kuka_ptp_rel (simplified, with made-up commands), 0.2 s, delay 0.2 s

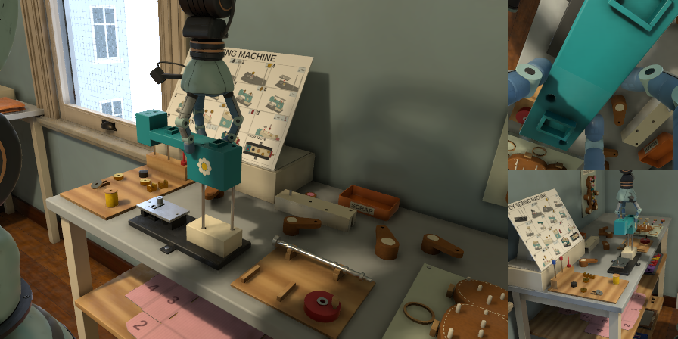R joints -7 8 114 -1 50 7, 401 46 211, 0 0 -100, 100 1 0, 56, tips 0 -45 147, 27 17 145, -26 17 145. Torso joints 271. Base. Camera -125 -429 435, 76 53 -37, 58 -81 5

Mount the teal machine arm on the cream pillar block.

PTP_REL {A1 0.04, A2 1.99, A3 1.43, A4 -0.07, A5 -3.45, A6 0.07}
GRIP(40.5)
